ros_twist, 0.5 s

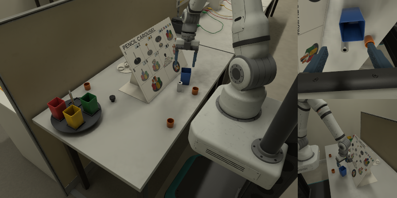R 385 -187 127, -11 27 -96, -90 -43 -1, 77. Base. Camera -9 670 703, 44 -61 -66, -81 -58 -1

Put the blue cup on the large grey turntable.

twist: {linear: {x: -0.001, y: -0.020, z: -0.005}, angular: {x: -0.01, y: 0.00, z: 0.01}}
gripper: {position: 0.077}
cmd_vel: {linear: {x: 0.000, y: 0.000}, angular: {z: 0.000}}
